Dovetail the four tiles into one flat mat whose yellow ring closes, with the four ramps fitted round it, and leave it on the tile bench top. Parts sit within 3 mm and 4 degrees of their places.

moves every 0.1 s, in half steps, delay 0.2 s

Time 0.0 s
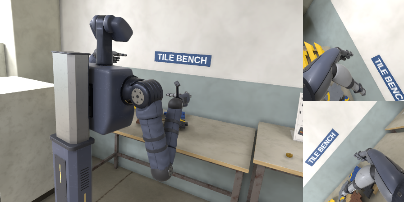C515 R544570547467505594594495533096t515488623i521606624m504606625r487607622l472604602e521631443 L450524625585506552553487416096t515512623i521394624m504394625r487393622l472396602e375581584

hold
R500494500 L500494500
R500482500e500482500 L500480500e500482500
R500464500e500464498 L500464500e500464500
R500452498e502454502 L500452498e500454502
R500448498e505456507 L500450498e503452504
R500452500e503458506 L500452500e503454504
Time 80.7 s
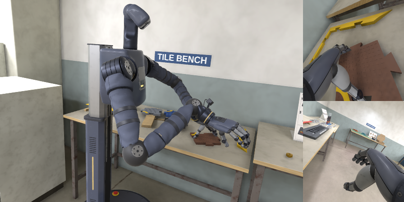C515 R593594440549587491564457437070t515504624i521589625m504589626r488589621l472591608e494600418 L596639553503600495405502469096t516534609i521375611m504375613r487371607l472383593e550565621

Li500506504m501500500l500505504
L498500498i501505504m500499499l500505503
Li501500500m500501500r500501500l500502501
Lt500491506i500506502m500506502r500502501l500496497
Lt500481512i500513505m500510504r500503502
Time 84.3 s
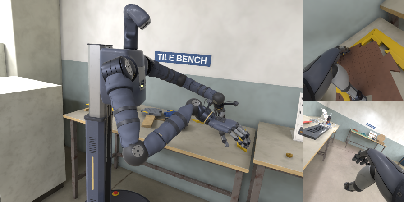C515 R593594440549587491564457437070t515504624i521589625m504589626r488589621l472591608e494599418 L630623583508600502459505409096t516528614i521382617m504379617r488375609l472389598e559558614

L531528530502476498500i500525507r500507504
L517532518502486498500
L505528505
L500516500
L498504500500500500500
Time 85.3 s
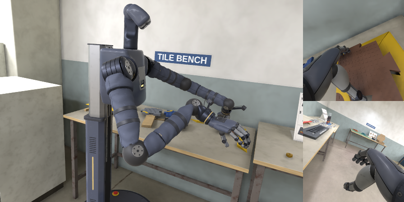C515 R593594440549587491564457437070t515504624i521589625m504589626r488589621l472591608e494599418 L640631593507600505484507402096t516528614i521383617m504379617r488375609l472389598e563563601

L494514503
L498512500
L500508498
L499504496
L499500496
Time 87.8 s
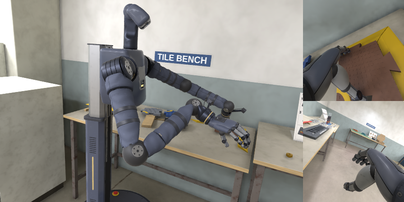C515 R593594440549587491564457437070t515504624i521589625m504589626r488589621l472591608e494599418 L640636592505600504484504401096t516528613i521383617m505380617r488375610l472389598e563565599

hold
L500498500500500500500
Lr500509504
hold
hold
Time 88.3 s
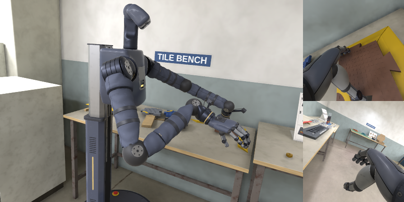C515 R593594440549587491564457437070t515504624i521589625m504589626r488589621l472591608e494599418 L640636592505600504484505401096t516528613i521383617m505380617r489375610l472389598e564565599

L500498500500500500500
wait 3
L500500500498500500500t498490505i500519506m500512503r500506503
L500502500496500499500t499497501i500505502m500503501r500502501
Lt500501499i500499499m500499499r500499499l500499499
L498502502498498500500t500503498i500499499m500498499r500498498l500498498
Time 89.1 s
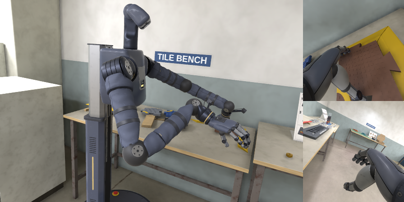C515 R593594440549587491564457437070t515504624i521589625m504589626r488589621l472591608e494599418 L640636592504600504484505401096t516528614i521383617m505379617r489375610l472389598e564565598

L498502502498496500500t500504497i500498498m500498498r500498498l500496497
L498502500498496500500t500504496i500495496m500495496r500496496l500494495
Lt499506494i500488490m499493493l498486486
L498500500i500491492m499494493r499498498l498489489
Li500495496l498494493
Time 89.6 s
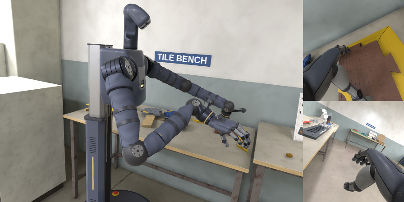C515 R593594440549587491564457437070t515504624i521589625m504589626r488589621l472591608e494599418 L639637592505600502486503401096t516533610i521379614m505375614r489371606l472386595e563565599

Lm500499499l499497496
Ll500498498
Ll500499499
L502498498
L508486489496500501500
L519474477490500502500
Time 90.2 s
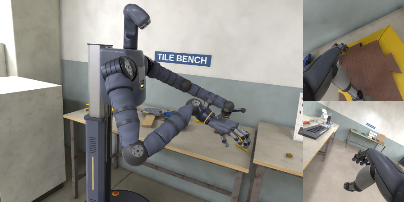C515 R593594440549587491564457437070t515504624i521589625m504589626r488589621l472591608e494599418 L639637592505600502486503401096t515537606i521370607m504369608r488370604l469375583e563565599

L534474460484498500500
L543482451480500501500
L539488453482500503500
L528494469488500502500
L514500484
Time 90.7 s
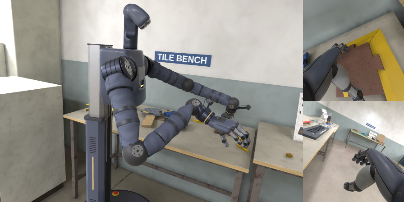C515 R593594440549587491564457437070t515504624i521589625m504589626r488589621l472591608e494599418 L646632584504600491487492401096t515537606i521370607m504370608r488370604l469375583e567563591

L505506495
L500510500
L500510500
L500512500
L500516502
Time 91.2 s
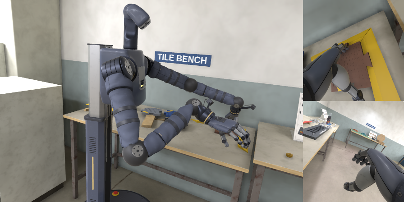C515 R593594440549587491564457437070t515504624i521589625m504589626r488589621l472591608e494599418 L649632579503599486487487402096t515537606i521370607m504369608r488370604l469375583e569562583

L498518502m500501501
L498520502496500501500m500502502
hold
hold
hold
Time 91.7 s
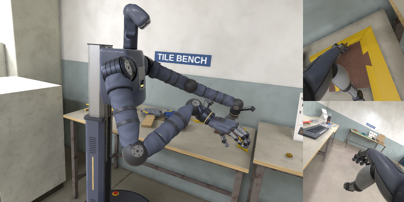C515 R593594440549587491564457437070t515504624i521589625m504589626r488589621l472591608e494599418 L649635579503599487487487402096t515537606i521370607m504369608r488370604l469375583e569563581

hold
L498478502
L495454505494504501500m500501501
L482442517488514502500
L468446527482524503500e469482614
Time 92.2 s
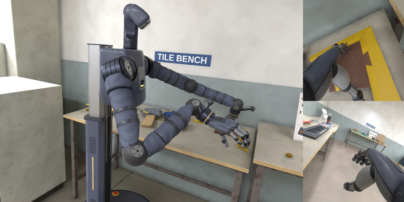C515 R593594440549587491564457437070t515504624i521589625m504589626r488589621l472591608e494599418 L649634579503599486487487402096t515537606i521370607m504370608r488370604l469375583e569562583

L461452534480530501500
L461456536480534499500
L461460534481536497500
L460462532485536494500
L460464530488536490500
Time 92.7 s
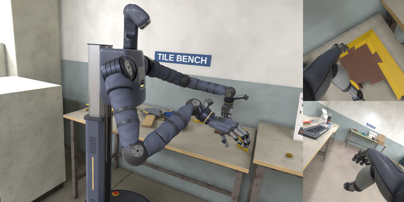C515 R593594440549587491564457437070t515504624i521589625m504589626r488589621l472591608e494599418 L642620586498596472466473410096t515537606i521370607m504370609r488370604l469375583e561558610

L460466530492536489500
L462470530494536487500
L464474528498536484500
L464476528501534482500
L464480528501532482500
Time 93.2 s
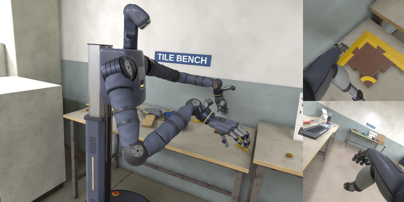C515 R593594440549587491564457437070t515504624i521589625m504589626r488589621l472591608e494599418 L631610594496593465436470429096t515537606i521370607m504370609r488370604l469375583e545553631

L464482528502534488500
L462484530503536493500
L462486530504538499500
L460490530505538503500
L460494530505538503500
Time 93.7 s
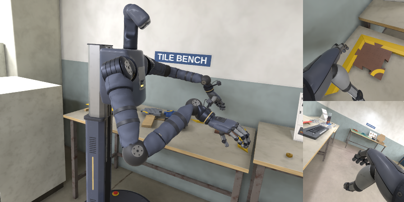C515 R593594440549587491564457437070t515504624i521589625m504589626r488589621l472591608e494599418 L621605602497595468413481454096t515537606i521370607m504370609r488370604l469375583e530546643

L458498533506538501500
L458498533508538497500
L458498531507538495500
L458500531509536495500
L458500531513536492500
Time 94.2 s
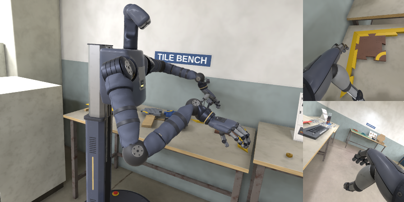C515 R593594440549587491564457437070t515504624i521589625m504589626r488589621l472591608e494599418 L610604611487596476403483486096t515537606i521370607m504370609r488370604l469375583e519538649

L458500529515536490500
L458500527517534489500
L458502527517532489500
L460504526517532491500
L462506526519532491500e464480503
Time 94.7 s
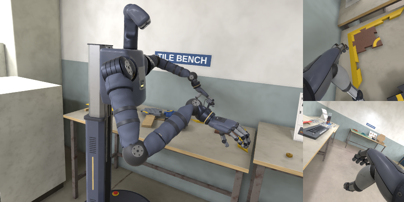C515 R593594440549587491564457437070t515504624i521589625m504589626r488589621l472591608e494599418 L599604619489599493402491517096t515537606i521370607m504370609r488370604l469375583e509529652

L462510526519532493500e470480501
L462512528514534500500e476488502
L460518528509534509500m500500499e490492500
L466516528504536512500e494502501
L464522528502536516500e500506500
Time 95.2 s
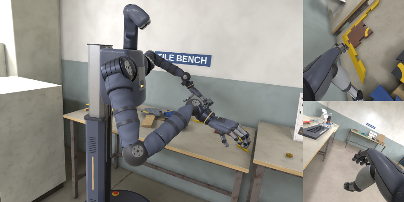C515 R593594440549587491564457437070t515504624i521589625m504589626r488589621l472591608e494599418 L589606627496599511411492545096t515537606i521370607m504370609r488370604l469375583e500523652

L468518527500538512500e506510501
L464524530498538512500
L466522528495538509500
L464524528493538507500
L466524528491538505500
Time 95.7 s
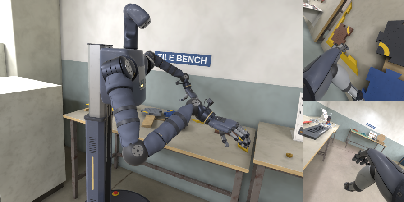C515 R593594440549587491564457437070t515504624i521589625m504589626r488589621l472591608e494599418 L579611635490598514432482572096t515537606i521370607m504370608r488370604l469375583e500524653

L468524527490538503500
L467524525488536500500
L467522525486536498500
L469520525485534496500
L475518522485528496500
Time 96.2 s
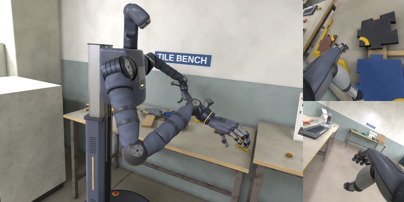C515 R593594440549587491564457437070t515504624i521589625m504589626r488589621l472591608e493599418 L570618642490599509462488592096t515537606i521370607m504370608r488370604l469375583e502527653

L480514517490522498500
L486510512493514497500
L493506505496508499500
hold
L500500498500500500500
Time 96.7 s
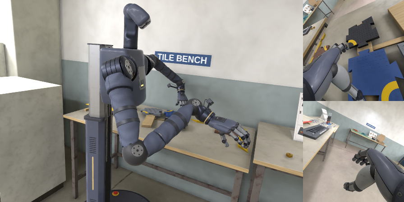C515 R593594440549587491564457437070t515504624i521589625m504589626r488589621l472591608e493599418 L564622647495600499484500599096t515537606i521370607m504370608r488370604l469375583e506530652

hold
hold
L498514500
L498530500
L498540500498500500500
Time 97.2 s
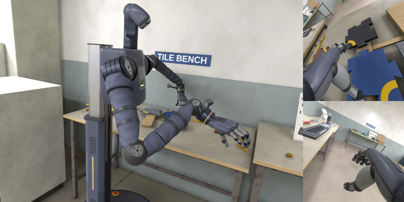C515 R593594440549587491564457437070t515504624i521589625m504589626r488589621l472591608e493599418 L564622647495600499485501599096t515537606i521370607m504370608r488370604l469375583e506530652

L498540500
L498534500
L500526500
L500520500
L500514498
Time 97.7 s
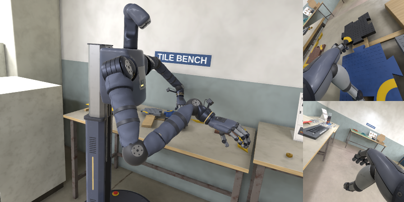C515 R593594440549587491564457437070t515504624i521589625m504589626r488589621l472591608e493599418 L564631647495600497485502599096t515537606i521370607m504370608r488370604l469375583e511534651

L500508500
hold
hold
hold
Lt500495505i500505505m500504505r500505504l501504505
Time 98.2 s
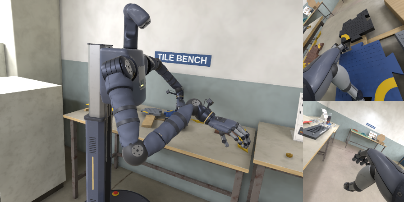C515 R593594440549587491564457437070t515504624i521589625m504589626r488589621l472591608e493599418 L564635647495600498485501599096t515537606i521370607m504370608r488370604l469375583e513536651

L498498500500504500500
L494498501500508500500t500498502i500506505m500504504r500499500l501505505
L492500501500510500500t500501498i500507505m500506504l502505505
L494502501500508500500i500507505m500506504
Li500506504m500505504l501502502
Li501502501m500501500r500501500l500504504
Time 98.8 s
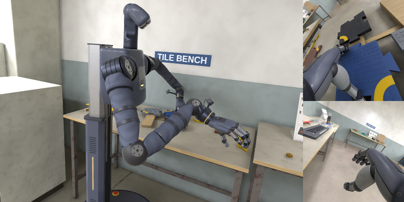C515 R593594440549587491564457437070t515504624i521589625m504589626r488589621l472591608e493599418 L563634648495600498491502600096t515535607i521378614m504376614r488370605l471382591e513536651

Lt500491506i500507503m500503500r500502501l500504504
Lt500481512i500513505m500507501r500503502
Lt501473515i500519507m500510503r500504502
Lt501479512i500517506r500503502
Lt501478511i500519507m500512504l500502502
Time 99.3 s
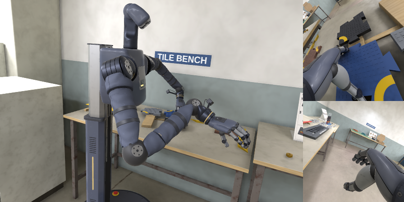C515 R593594440549587491564457437070t515504624i521589625m504589626r488589621l472591608e493599418 L562634648495600498491501600096t515531610i520381616m504378615r488372607l472386596e513536651

Li500520507r500502501
Lt501478510m500513504r500503502
Lt501477510i500521507
hold
hold
hold
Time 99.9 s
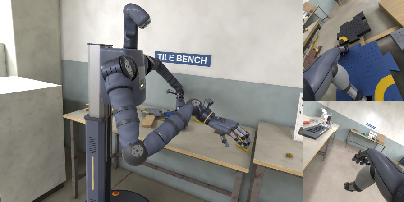C515 R593594440549587491564457437070t515504624i521589625m504589626r488589621l472591608e493599418 L563634648495600498492501600096t516529613i520382616m504379616r488374608l472389597e513536651

Lt500479509i500522507m500514504r500503502
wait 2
L500500498t500480508r500504502
L502496498
L502492498t500481508i500523507
L502488498
L500482498t498483507m500515504r500504503
L500478500500498500500
L500468500t497484507
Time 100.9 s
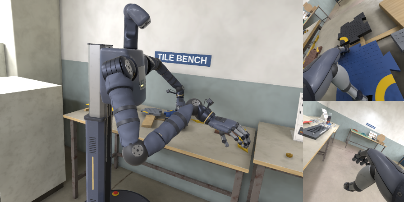C515 R593594440549587491564457437070t515504624i521589625m504589626r488589621l472591608e494599418 L563633647495600498492502600096t517528613i520382616m504379616r488375608l472389597e512535651

L502462498500496500500i500524508m501515504r500505503
L510464497500486500500
L516474496500478500500t496485506r500506503
L523482494500470500500
L527490492498464500500
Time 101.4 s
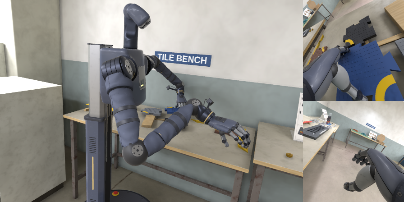C515 R593594440549587491564457437070t515504624i521589625m504589626r488589621l472591608e494599418 L564625647495600498484502599096t517529613i521383617m504379616r488375609l472389597e508532652

L529492491498462500500
L527492492500462500500
L527492492500462500500
L527494492500464500500
L527494492500464500500i500525507m500516504
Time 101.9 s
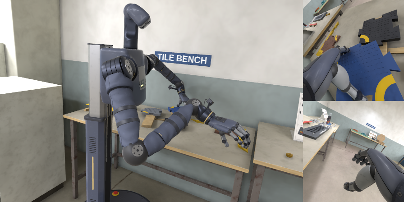C515 R593594440549587491564457437070t515504624i521589625m504589626r488589621l472591608e493599418 L571623645496600495453502588096t516528614i521382617m504379616r488375609l472389597e505529652

L527492492500462498500
L527492492500462498500
L527494492500462500500
L527494492500462500500
L529494491500462498500i500526507m501516504
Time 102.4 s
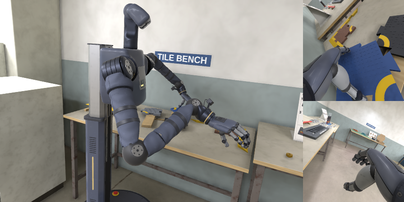C515 R593594440549587491564457437070t515504624i521589625m504589626r488589621l472591608e493599418 L579622643498600494425503566096t516528614i521382617m504379616r488375609l472389597e503527653

L529494491500464498500
L527494492500464500500
L527494490500462500500
L525496490500462500500
L521496491500470498500
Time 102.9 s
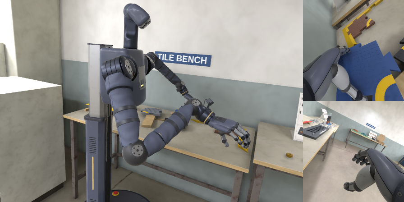C515 R593594440549587491564457437070t515504624i521589625m504589626r488589621l472591608e493599418 L587622641501600494407503537096t516528614i521383617m504379616r488375609l472389597e503525652

L515496492498476498500i500527507m500517504r501507504
L513496494498478500500e517486495
L511496494500480500500e523482492
L509496493500484500500e521482493
L507496491498488500500e512490496
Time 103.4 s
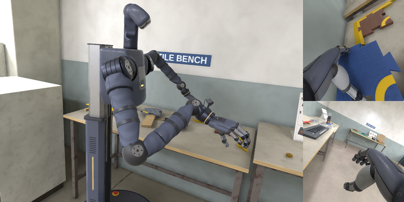C515 R593594440549587491564457437070t515504624i521589625m504589626r488589621l472591608e494599418 L592622639503600494401503512096t516528614i521383617m504380616r489375610l472389597e507522651

L505494491498488498500e496508503
L505496491500488498500e487520506
L505496493500488500500e492516503
L505500491500488500500
L506500487500480500500
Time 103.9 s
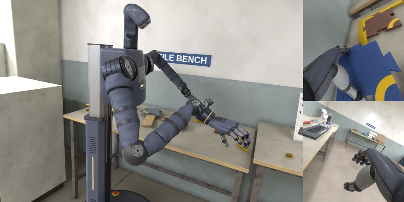C515 R593594440549587491564457437070t515504624i521589625m504589626r488589621l472591608e494599418 L594621637504600494400504500096t516528614i521383617m504380617r489375610l472389597e508522651

L511496478500468500500
L510498474500462500500
L510498472500462498500
L510498472500462498500i500527508m501517505r500506503
L510498470500462500500
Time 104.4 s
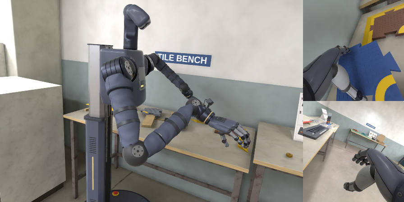C515 R593594440549587491564457437070t515504624i521589625m504589626r488589621l472591608e494600418 L596622632506600496403504475096t516528614i521383617m505380617r489375610l472389597e508527652

L510500470500462500500
L510500470500462498500
L510500470500462500500
L510500470500464500500
L510502470500464500500
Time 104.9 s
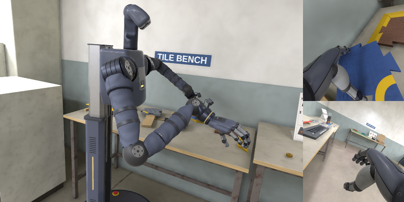C515 R593594440549587491564457437070t515504624i521589625m504589626r488589621l472591608e494600418 L599622625508600498418506443096t516528614i522383617m505379617r489375610l472389597e514536651

L510502470500462500500
L510502470500462500500i499528507m500518504
L510500470500464500500
L510502470500464500500
L510502470500462500500e545538467
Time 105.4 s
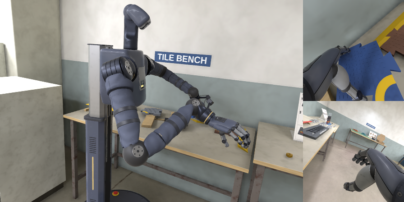C515 R593594440549587491564457437070t515504624i521589625m504589626r488589621l472591608e494600418 L602623617508600501443506418096t516528614i522383617m505380617r489375610l472389597e524548646

L510502470500462500500
L510502472502464500500
L508512474502468500500t497485506
L507524479500474500500
L504530487500484498500
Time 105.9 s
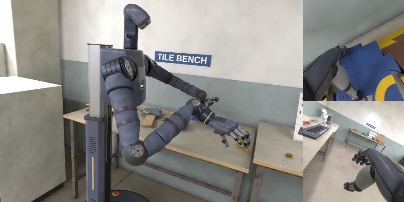C515 R593594440549587491564457437070t515504624i521589625m504589626r488589621l472591608e494599418 L604625609507600505474506404096t516528614i521383617m505380617r489375610l472389597e535559637

L501530494
L500520498500498500500
hold
hold
hold
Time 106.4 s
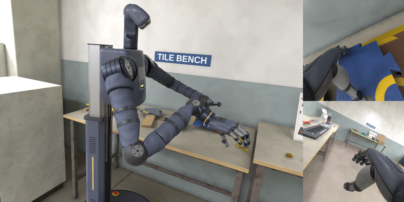C515 R593594440549587491564457437070t515504624i521589625m504589626r488589621l472591608e494599418 L605632607507600506484507401096t517528614i521383617m505380617r489375610l472389597e539565631

hold
L498496500
hold
L500496500
L500496500
L500496500500500498500
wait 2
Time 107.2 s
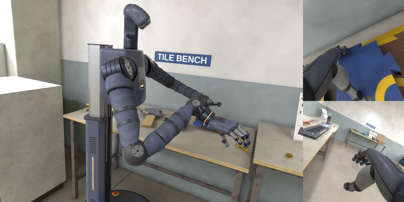C515 R593594440549587491564457437070t515504624i521589625m504589626r488589621l472591608e494599418 L605631607507600506484507401096t517528614i521383617m505380617r489375610l472389597e539565631

L498502498504500497500
L495508497507502493500
L495514497
L498514498
L498510500
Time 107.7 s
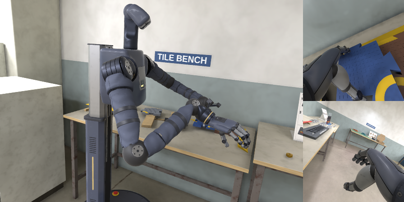C515 R593594440549587491564457437070t515504624i521589625m504589626r488589621l472591608e494599418 L605633607510599509484510402096t517528614i521383617m505380617r489375610l472389597e539566631

L500504498
L499500496
hold
L497498496500500500500
L499498496500500502500
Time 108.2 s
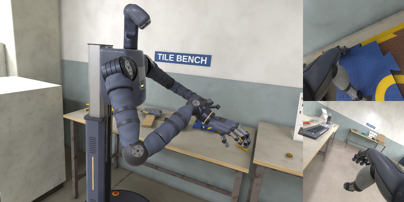C515 R593594440549587491564457437070t515504624i521589625m504589626r488589621l472591608e494599418 L605635607510599509484510402096t517528614i521383617m505380617r489375610l472389597e539567630

L500498498499500504500
L500496498495500507500
L500498500495500505500
L500498500494500503500t496485507m501517504r500507504
L500498502494500503500
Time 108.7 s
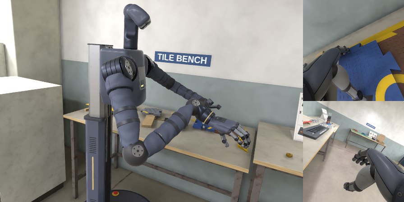C515 R593594440549587491564457437070t515504624i521589625m504589626r488589621l472591608e494599418 L604635606507600507484508402096t517528614i521383617m505380617r488375610l472389597e539568629

hold
L500498500496500501500
L500500500496500501500
Lr500508504
hold
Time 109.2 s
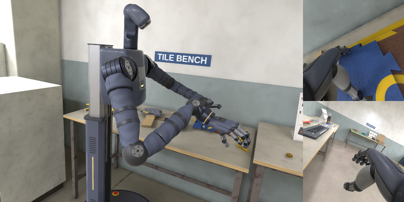C515 R593594440549587491564457437070t515504624i521589625m504589626r488589621l472591608e494599418 L605636606505600503484504401096t517529614i521384617m505380618r488376610l472389597e539567630

L500500500498500500500
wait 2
L500504498t498491505i499516506m500510503r500504502
Lt500498501i500503501m500502501r500501500
L498502500498498500500t500502499i500499499m500499499r500499499l500499499
Lt500503497i500499498m500498498r500498498l500497498
